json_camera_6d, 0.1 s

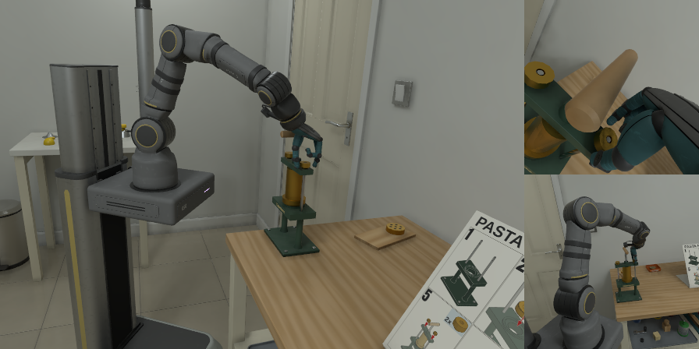R 116 -29 958, -4 95 30, 95 -6 32, 26, tips 9 11 104, 12 63 106, 5 36 62. Base. Camera 503, 5 -95 -30
{"arm": {"position": [0.116, -0.029, 0.958], "rotation": [-0.324, -0.302, 0.897, 0.945, -0.058, 0.322], "gripper": 0.026, "thumb": [0.009, 0.011, 0.104], "index": [0.012, 0.063, 0.106], "middle": [0.005, 0.036, 0.062]}, "base": [0.000, 0.000, 0.000]}

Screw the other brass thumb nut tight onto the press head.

{"arm": {"position": [0.111, -0.027, 0.952], "rotation": [-0.322, -0.302, 0.897, 0.946, -0.057, 0.320], "gripper": 0.024, "thumb": [0.014, 0.014, 0.104], "index": [0.012, 0.062, 0.106], "middle": [0.005, 0.036, 0.062]}, "base": [0.000, 0.000, 0.000]}
